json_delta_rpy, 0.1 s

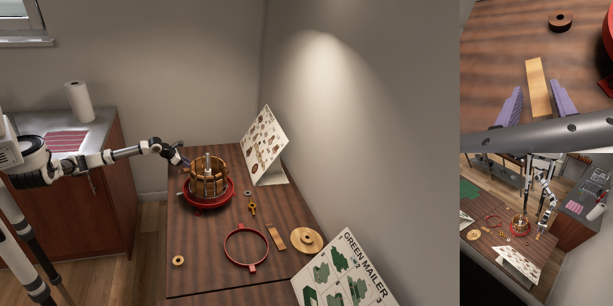R 884 117 826, 68 -20 -70, -28 -96 0, 44. Base. Camera 302 -956 1730, 52 64 -57, 79 -62 2

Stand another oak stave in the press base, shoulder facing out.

{"arm": {"position": {"x": 0.3, "y": -0.2, "z": -6.1}}}
